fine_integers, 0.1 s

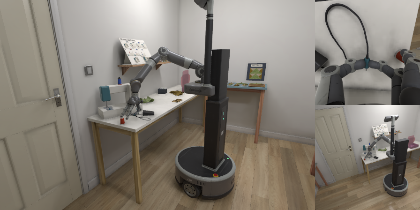R 453 510 39, 1 14 -99, 3 99 14, 6, tips 0 -17 157, 30 99 175, 0 12 159, -30 106 171. Base. Camera -646 1466 533, 63 -73 -27, -77 -64 -3
45309,51047,3939,529,31210,2255,615,0,-1730,15671,3034,9860,17459,0,1215,15915,-3034,10636,17106,0,0,0

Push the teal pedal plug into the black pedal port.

46582,47969,6051,412,31193,2959,0,0,-521,15027,3034,9445,17665,0,-743,14656,-3034,10162,17373,2,0,0
